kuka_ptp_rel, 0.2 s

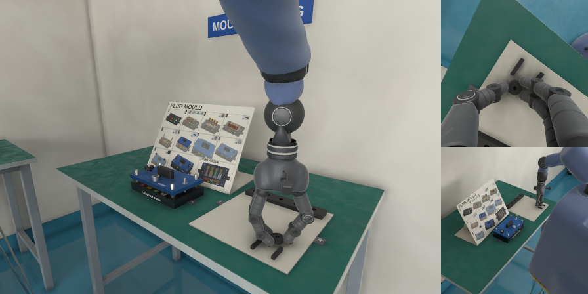R joints 100 56 -125 95 -64 3 -12, 744 -501 807, 0 -1 -100, -76 65 -1, 20, tips 0 -24 177, 15 18 178, -15 19 178. Torso joints 714. Base. Camera 378 -854 1136, 51 82 -26, 85 -53 -1

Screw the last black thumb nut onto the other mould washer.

GRIP(4.1)
SET_thumb({thumb_x 0.0, thumb_y 5.1, thumb_z -1.6})
SET_index({index_x 0.0, index_y -0.4, index_z -1.6})
SET_middle({middle_x 0.0, middle_y -4.4, middle_z -0.8})
